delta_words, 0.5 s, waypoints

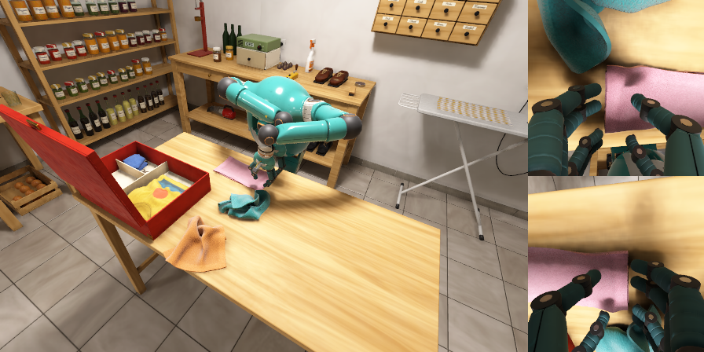R 60 661 862, -15 99 -1, 85 12 -52, 36, tips 0 -27 145, 12 26 146, -12 26 146. L 22 661 792, -6 99 15, -86 -13 49, 36, tips 0 27 145, 12 -26 147, -12 -26 146. Base. Camera 714, 3 63 78, 100 -5 0

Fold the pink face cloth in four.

R down 33 near 3 open 1t500500500i500500500m500500500 L down 31 near 2 tipnear 1 open 1t500500500i500500500m500500500 B500500500
